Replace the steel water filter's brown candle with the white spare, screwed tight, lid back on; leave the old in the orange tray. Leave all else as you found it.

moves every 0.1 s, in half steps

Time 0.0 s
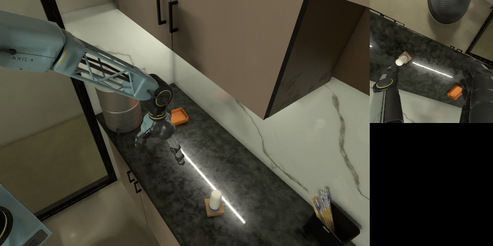C546 R479687393500600500418500557152t500408676i530590678m500590678r470590678e407545338

hold
R494500511t500503500i500497500m500497500r500497500
R484500530t500507500i500493500m500493500r500493500
R470500555t500510500i500490500m500490500r500490500
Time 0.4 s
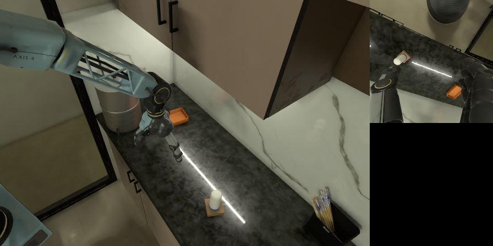C546 R478687396500600500418500557152t500411676i530586679m500586679r470586679e407546339

R459500575t500510499i500490499m500490499r500490499
R452500588t500509499i500490499m500490499r500490499
R449502593t500507500i500490500m500490500r500490500
R448502595t500507500i500490500m500490500r500490500
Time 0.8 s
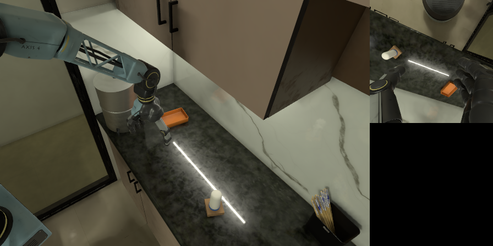C546 R468687414500600500418500557127t500422676i530573678m500573678r470573678e406547347

R448500598t500507500i500489500m500489500r500489500
R448500595t500507500i500489500m500489500r500489500
R449502596t500508499i500489500m500489500r500489500
R451502595t500508499i500489500m500489500r500489500
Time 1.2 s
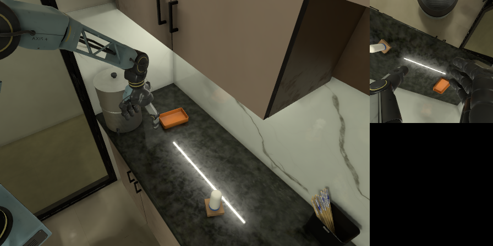C546 R455688437500600499418500557102t500432676i530558678m500558678r470558678e405550357

R448502595t500509500i500489500m500489500r500489500
R448500595t500509500i500488500m500488500r500488500
R448500595t500510500i500488500m500488500r500488500
R453500589t500511500i500488500m500488500r500488500
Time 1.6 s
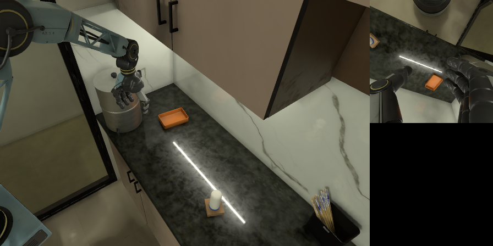C546 R444688458500600499418500557078t500442676i530544678m500544678r470544678e404555369

R458500579t500510500i500495500m500495500r500495500
R461500571t500510500i500495500m500495500r500495500
R463500568t500510500
R463502568t500511500i500497500m500497500r500497500
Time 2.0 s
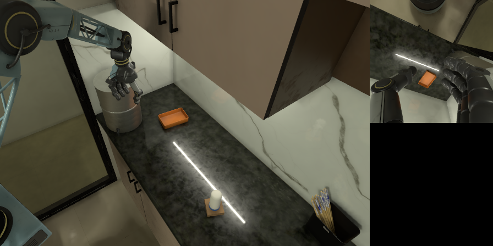C546 R437688472500600499418500557063t500452676i530538678m500538678r470538678e402560379

R463502568t500504500i500497500m500497500r500497500
R463500568t500513498i500491499m500491499r500491499
R463500568t500502500i500499500m500499500r500499500
R463502568t500502500i500501500m500501500r500501500
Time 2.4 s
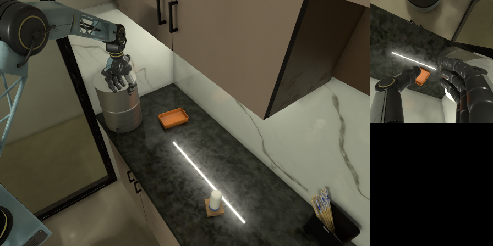C546 R428688489500600499418500557048t500461675i530533678m500533678r470533678e400566388

R463502568t500499500i500504500m500504500r500504500
R463500568
R463500568i500501500m500501500r500501500
R463500568
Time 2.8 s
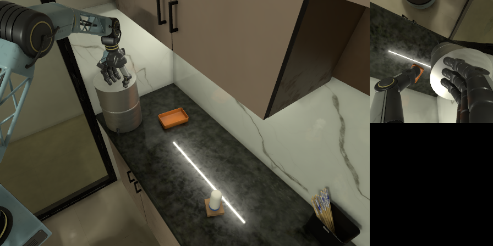C546 R420688504500600499418500557052t500461675i530536678m500536678r470536678e398574398

R465502569
R463502568
R463502568
R463500568
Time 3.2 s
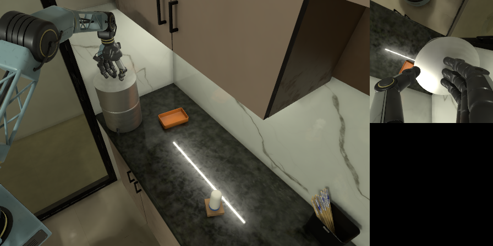C546 R412688519500600499418500557052t500461675i530536678m500536678r470536678e394584409

R462500569
R468500561
R473502550
R482500530
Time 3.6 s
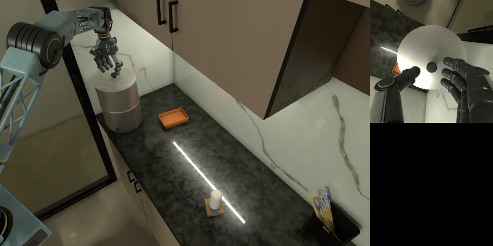C546 R405689531500600499418500557052t500461675i530536678m500536678r470536678e389595418

R494500511
hold
R501500499
hold
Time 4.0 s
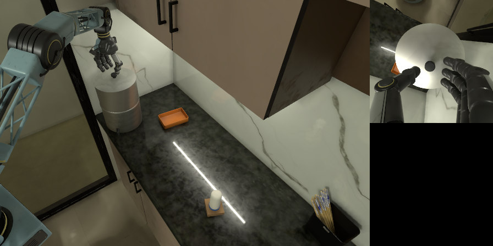C546 R405689532500600500418500557052t500461675i530536678m500536678r470536678e389597419

hold
hold
R501500499501500501500
R508512494504500507500
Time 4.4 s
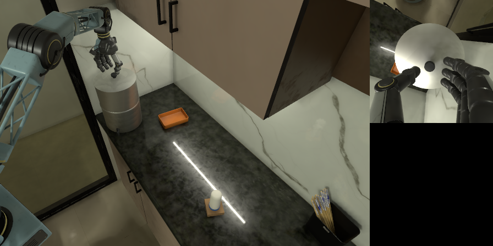C546 R405689531499600501418499557052t500461675i530536678m500536678r470536678e389597419

R516524490507500510500
R517532491509500511500
R506532497507500510500t500501500i500499500m500499500r500499500
R500522500t500504500i500495500m500495500r500495500
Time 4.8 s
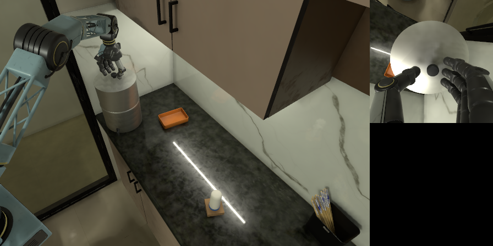C546 R407695530492600505418491557052t500461675i530536678m500536678r470536678e395596416

R500510500t500508500i500492500m500492500r500492500
R501502499501500501500t500511500i500490500m500490500r500490500
R501500499t500511500i500489500m500489500r500489500
Rt500511500i500489500m500489500r500489500
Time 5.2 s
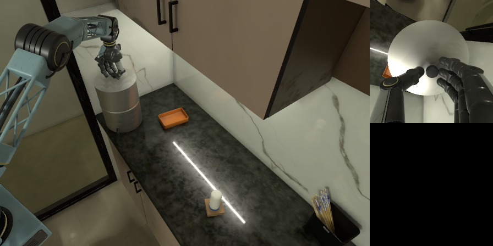C546 R407696530491599506418489557033t500471675i530526678m500527678r470526678e396596416

Rt500511500i500488500m500501500r500488500
Ri500495500r500495500
Rt500498500i500495500r500495500
Rt500504498i500498499m500493498r500498499
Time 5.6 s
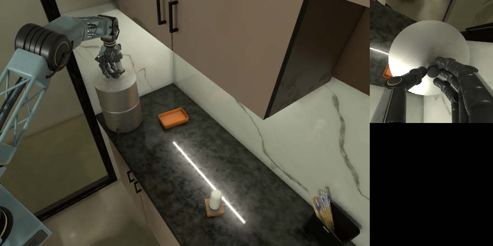C546 R407696530491599506418489557029t500476676i530516678m500529678r470516678e396596416

Rt500515494i500492497m500485496r500492497
Rt500528488i500488495m500482495r500488495
Rt500529486i500488495m500481494r500488495
Ri500491496m500477493r500491496
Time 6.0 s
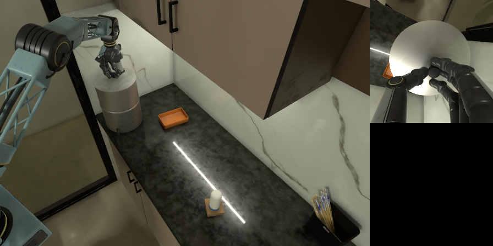C546 R407696530491599506418489557024t500483674i530504673m500530679r470504673e396596416

Ri500495498m500474492r500495498
R499496501t500524488m500473492
R499478501i500499500r500499500
R499460499m500472492
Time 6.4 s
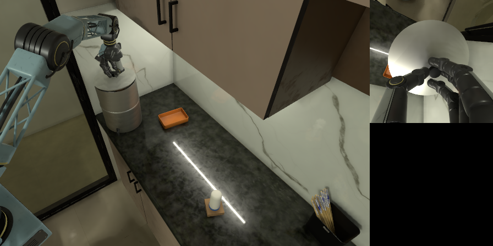C546 R407695530491599506418489557023t500484674i530501672m500531679r470501672e396595416

R506452489
R513456479t500520490i500499500m500467489r500499500
R516470476
R513486479
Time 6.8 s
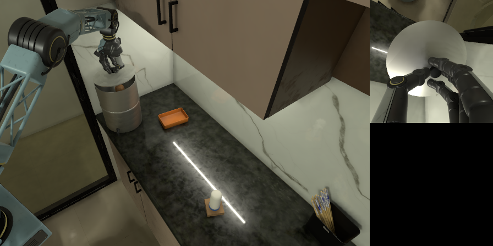C546 R409686527491599506418489557023t500487673i530500672m500533680r470500672e396589412

R517494469
R528492452
R545486429t500519491i500499500m500465488r500499500
R554484412
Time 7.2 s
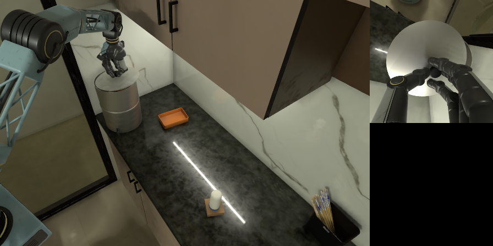C546 R417685514492599506418489557023t500486673i530500672m500533680r470500672e400581404

R558488405
R559492404
R561496402
R561500402
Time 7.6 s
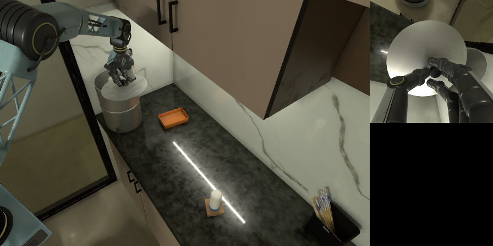C546 R430684493491599507418489557023t500486673i530499672m500533680r470499672e405569389

R559508404
R556520409
R548538424
R538558442
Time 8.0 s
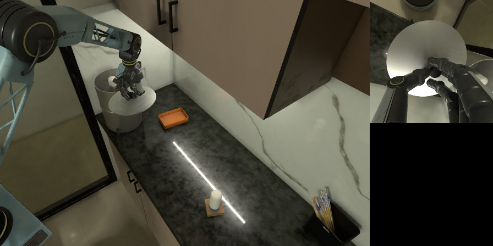C546 R441690475491599507418489557023t500486673i530499672m500533680r470499672e410564378

R527582465t500519491i500499500m500464487r500499500
R518600479e524534527
R513608487
R508610494
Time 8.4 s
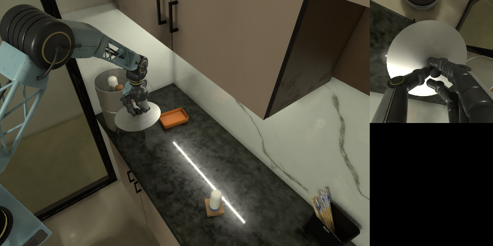C546 R445712471491599506418489557023t500486674i530498672m500533680r470498672e416570382

R508610497
R507612499t500518492m500465487
R506610500
R506610503
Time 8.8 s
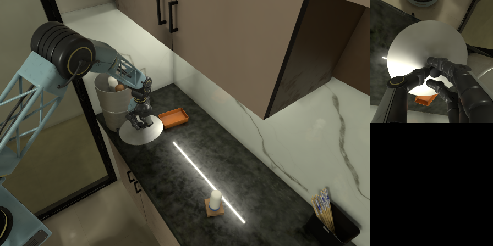C546 R446737471491599505418489557023t500485674i530498672m500532680r470498672e423584390

R506610506t500518493i500501501r500501501
R506610506t500517493m500466488
R503604506m500467488
R501596504t500517493m500468489
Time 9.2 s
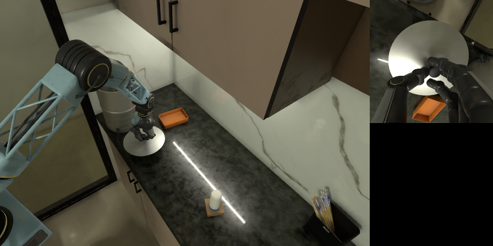C546 R448761472491599505418489557023t500484675i530499673m500531680r470499673e429600399

R500578503t500515494i500502501m500472491r500502501
R501558501t500514495m500473491
R501538501t500513495i500503501m500474491r500503501
R500526500t500512495i500503501r500503501
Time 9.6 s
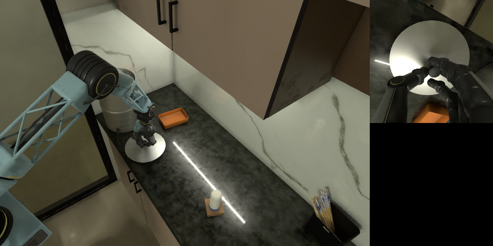C546 R448773472491599506418489557024t500483676i530501673m500530680r470501673e431611403

R500512500t500511496i500503501m500475492r500503501
Ri500502501m500474491r500502501
hold
Rt500512495m500474491
R500502500t500509496m500480494
R500500500t500503499m500493499
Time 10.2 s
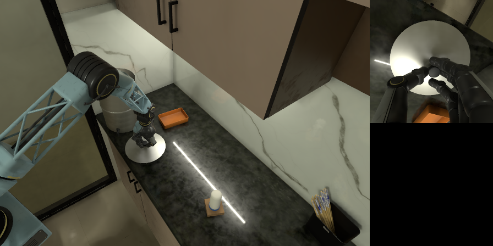C546 R448774473491599506418489557024t500482676i530504675m500530680r470504675e432612404

Rt500499500m500501500
Ri500501500r500501500
Rt500499500m500501500
Rt500499500i500502500r500502500
R500496500499500499500t500497500i500504500m500502500r500504500
R500480500496500493500t500493500i500511502m500505499r500511502
R499460501493502490500t500490499i500518502m500508498r500518502
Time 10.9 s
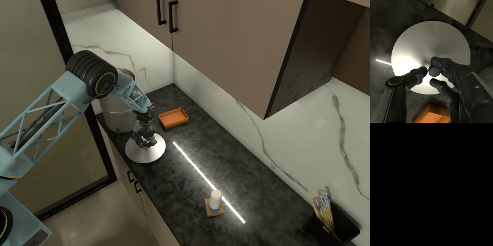C546 R448772472493600505418492557033t500478676i530508675m500534680r470508675e429610405

R493448504491506489500t500489500i500520503m500508499r500520503
R494448506493510490500t500489500i500519502m500508499r500519502
R496462507494510494500t500489499i500516501m500509499r500516501
R497474506497510497500t500490500i500513501m500508500r500513501
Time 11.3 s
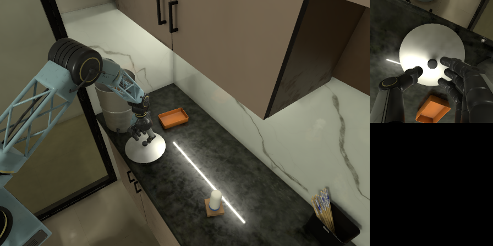C546 R447762473500600500421500562055t500465676i530531678m500544678r470531678e420602407

R497468508499514499500i500508500m500505500r500508500
R492452514500522500500t500496500m500501500
R486430520500534500500m500499500
R484412524500544500500m500498500e449450497
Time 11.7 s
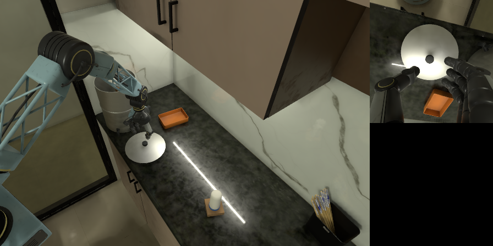C546 R445752476500600500433500575065t500459676i530539678m500548678r470539678e414596407

R482400530499548501500m500497500e443448497
R482396533499550501500m500497500
R482394533500552500500m500497500
R483394531500552500500m500497500
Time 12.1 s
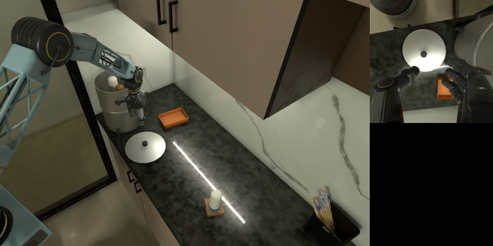C546 R441730483500600501466499594063t500459676i530539678m500545678r470539678e402584405

R482392533499552501500m500497500
R482394533499552501500m500497500
R482400533497552500500m500496500
R477408537497552500500
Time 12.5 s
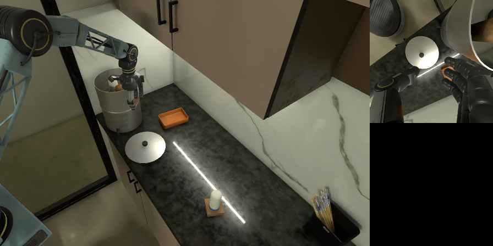C546 R437707490500600500505500600060t500458676i530539678m500542678r470539678e392576403

R465428552500558500500
R451452569500564500500
R436478581500564500500
R431498586500560500500
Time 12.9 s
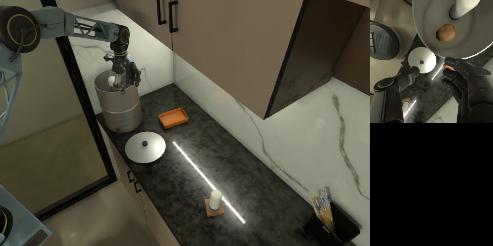C546 R427695504500600500550500587058t500458676i530539678m500540678r470539678e382578408

R435512579500554500500
R444518571500546500500
R456516552500534500500
R469510534500522500500
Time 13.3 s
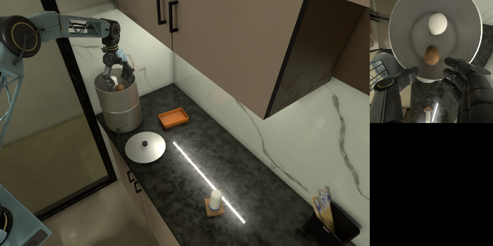C546 R415698519500600499576501565058t500458676i530539678m500540678r470539678e374589418

R487504516503510500500
hold
hold
R500500500500500500500
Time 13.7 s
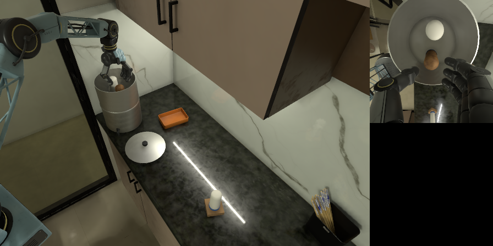C546 R413698521500600500579500561058t500458676i530539678m500540678r470539678e373591419

hold
hold
hold
hold
hold
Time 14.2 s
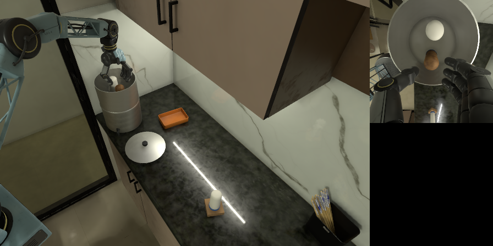C546 R413698521500600500579500561058t500458676i530539678m500540678r470539678e373591419

R501516499500502500500
R500530497500504500500
R497542497500506500500
R497544497500506500500
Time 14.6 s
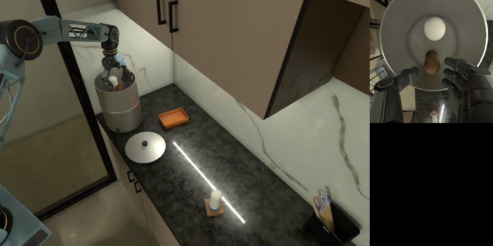C546 R412705521500600500581500558058t500458676i530539678m500540678r470539678e373593421

R497542497
R499534499500502500500t500502500i500498500m500498500r500499500
R499520499t500505500i500495500m500494500r500495500
R499506499501498501500t500509500i500492500m500491500r500492500
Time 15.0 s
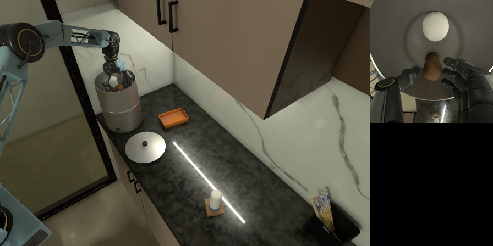C546 R412712521500600500582500557053t500461676i530536678m500537678r470537678e373596422

R501498499501494501500t500511500i500490500m500489500r500489500
R501498499500490500500t500512500i500489500m500500499r500489500
R499500499500482500500t500512500i500488500m500501499r500488500
R499500499500474500500t500499499i500488500r500488500
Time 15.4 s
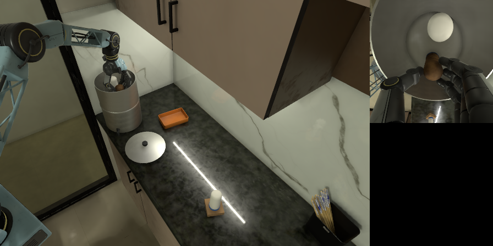C546 R412711520500600500575500566045t500470677i530523678m500539679r470523678e374595422

R501500499500458500500i500488500r500488500
R504500499500440500500t500513495i500498498m500492498r500498498
R501498499500424500500t500527491i500495496m500486497r500497497e517496494
R501498499500412500500t500534487i500490494m500483496r500496496
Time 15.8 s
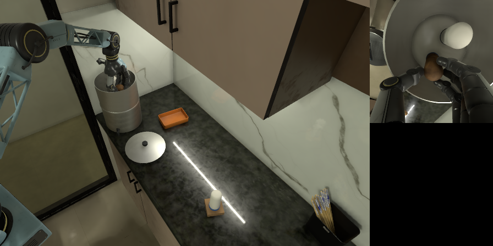C546 R412711520500600500536500593042t500472675i530520677m500538678r470517676e377595421

R501498501500408500500i500488495m500482496r500494497
R503498503500406500500t500530487m500479495r500492497
R501498504501406501500
R499498504501406501500
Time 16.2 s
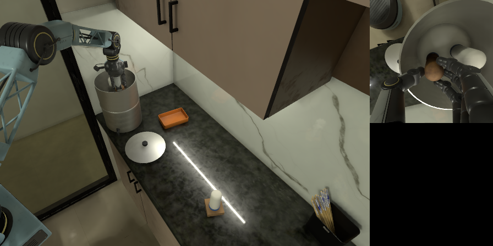C546 R413711520500600500468500595042t500473675i530520677m500538678r470517676e384594419

R499498504500406500500
R496498504500406500500
R494498503500406500500
R493496501501408501500
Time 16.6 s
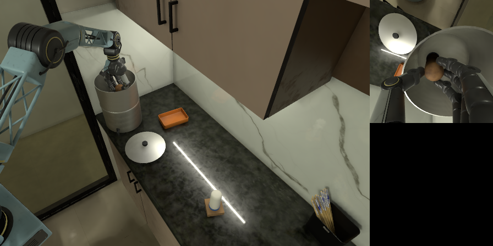C546 R414711520501600500414500551042t500473675i530519677m500538678r470517676e391595417

R492496500501408501500
R492494500500406500500
R490492499500406500500
R490492496499408501500
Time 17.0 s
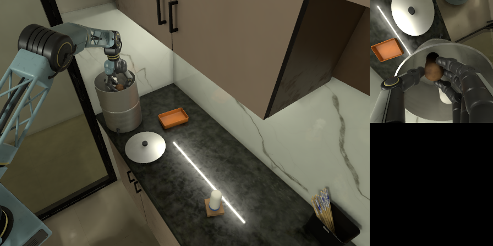C546 R414711521500600500400500492042t500473675i530519676m500538678r470517676e398596416

R490490496499410501500
R490488493500418500500t500531487m500481496r500491496
R490488493500432500500
R492490492500454500500
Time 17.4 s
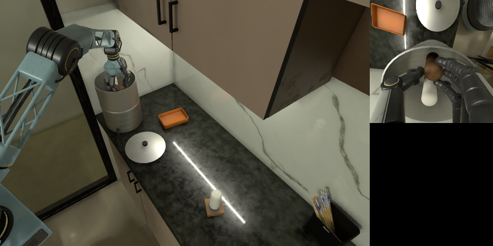C546 R414711522501600500422501437042t500472676i530518676m500538678r470516676e403598415

R493490490499478501500
hold
hold
R493488490t500524490i500493497m500486497r500494497
R493486490t500508497i500497499m500495499r500498499
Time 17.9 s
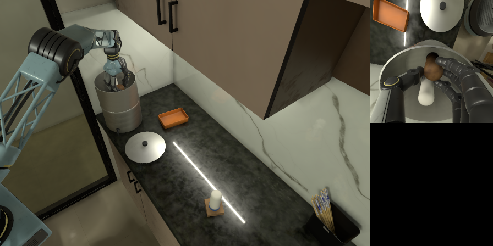C546 R414711522500600500429500430042t500472676i530518676m500538678r470516676e404599415

Rt500499500i500501500m500501500r500501500
R493482490
R496474493i500502500m500502500r500502500
R497470497500504500500t500503499i500502500m500502500r500502500
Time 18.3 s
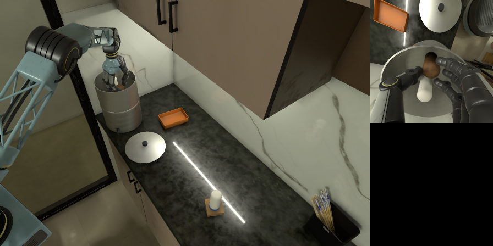C546 R413707521500600500429500430046t500469676i530519676m500538678r470518676e403597414

R500466500500524500500t500500499i500504500m500504500r500504500
R500464500500548500500t500494500i500511501m500507500r500511501
R501476499500568500500t500491500i500517501m500509500r500518502
R501492499500582500500t500491500i500516501m500508500r500517502
